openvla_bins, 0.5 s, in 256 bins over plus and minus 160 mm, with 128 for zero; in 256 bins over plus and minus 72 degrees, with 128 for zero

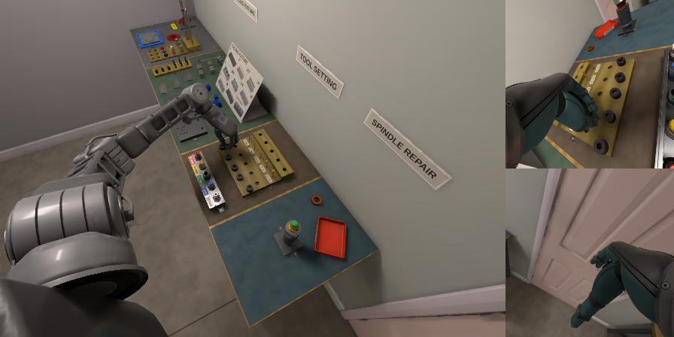R 345 454 54, 0 56 83, 89 -37 25, 96, tips 15 -12 123, 21 106 124, 4 106 125, -13 107 122. L -100 -96 911, 0 56 83, -95 -27 18, 6, tips 15 -36 125, 24 -59 126, 6 -55 125, -10 -40 60. Base. Head 63 56. Camera 784, 0 -56 -83

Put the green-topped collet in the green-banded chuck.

128 128 128 128 128 128 255 128 128 128 128 128 128 128 128 128 128 128 128 86 172 76 128 128 128 0 128 129 128 128 128 128 128 128 128 128 127 125 128 128 128 128 128
